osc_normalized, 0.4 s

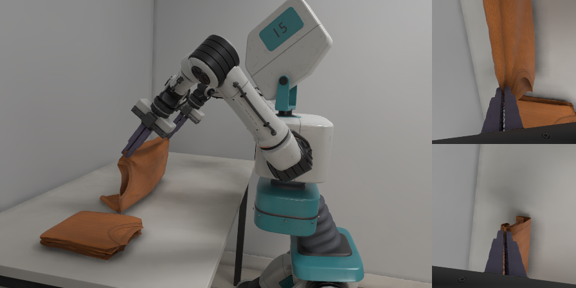R 543 -253 984, 60 1 -80, -80 -1 -60, 4. L 539 128 984, 60 0 -80, -80 -1 -60, 4. Base. Camera 76 1053 1213, 19 -96 -18, -98 -21 6

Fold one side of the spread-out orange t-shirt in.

[-0.221, 0.000, -0.214, 0.002, 0.092, -0.001, 0.98, -0.221, -0.006, -0.214, 0.000, 0.096, 0.000, 0.98, 0.000, 0.000, 0.000]
